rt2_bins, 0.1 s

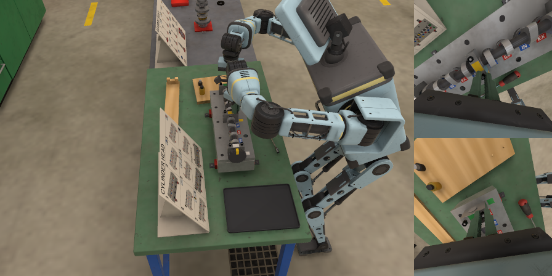R 455 -263 170, 0 0 -100, -97 24 0, 9. L 456 -69 170, 0 -1 -100, -69 -72 0, 9. Base. Camera 618 1098 1229, -2 -69 -72, -100 7 -4

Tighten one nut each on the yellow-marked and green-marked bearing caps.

0 128 128 128 127 128 128 199 128 128 128 128 129 128 198 128 128 128
